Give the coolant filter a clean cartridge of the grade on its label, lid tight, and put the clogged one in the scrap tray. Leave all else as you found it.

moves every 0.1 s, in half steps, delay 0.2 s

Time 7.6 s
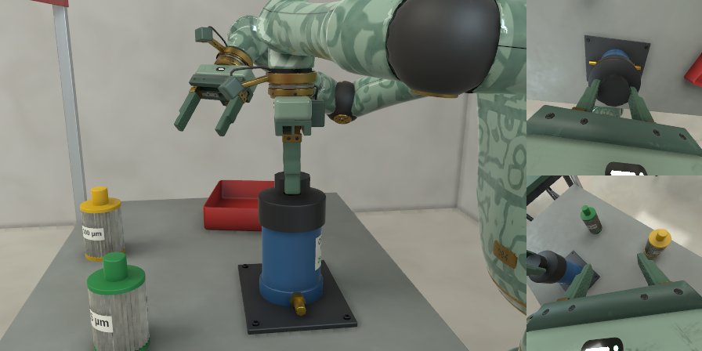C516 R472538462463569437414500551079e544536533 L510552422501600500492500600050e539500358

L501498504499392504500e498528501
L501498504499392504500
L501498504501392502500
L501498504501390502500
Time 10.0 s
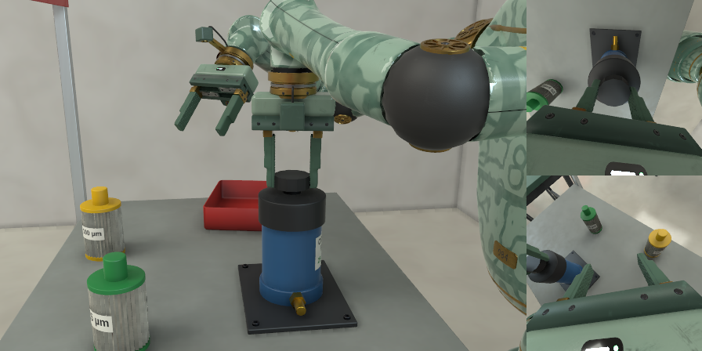C516 R472538462463569437414500551079e544536533 L510552422499600501600501504049e539512358

L500498500498434499500
L502498501498464499500
L502498501498488499514
L502498501499508498500
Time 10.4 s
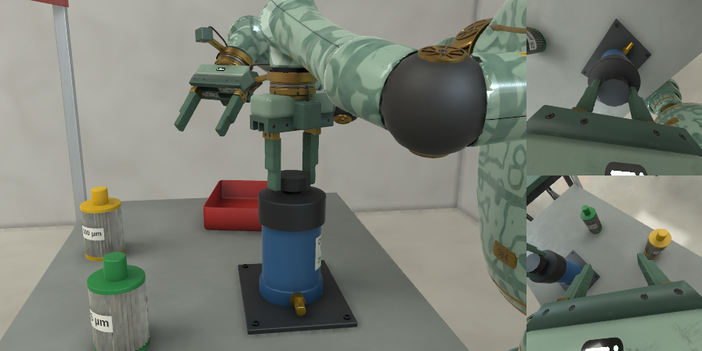C516 R472538462463569437414500551079e544536533 L510552422500600500581500558049e539513359

L500498500499526498500
L499498498499558498500
L501498498498588499500
L502498499500604500500
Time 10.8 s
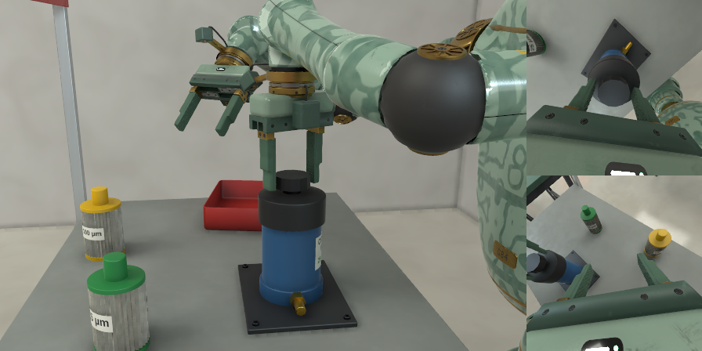C516 R472538462463569437414500551079e544536533 L509552422500600500587500549063e539513359

L502500499500608500500
L501500498500606500500
L502498499499606498500
L500498500501606498500
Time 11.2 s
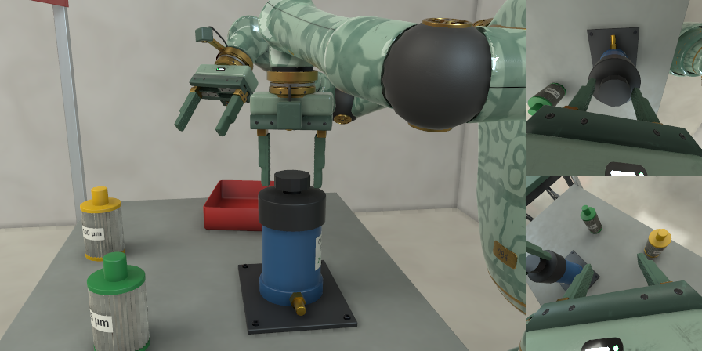C516 R472538462463569437414500551079e544536533 L510552422500600499597500477063e539507358

L500498500501606498500
L502500499500606500500e501486498
L502498499500608500500
L500498500499608498500
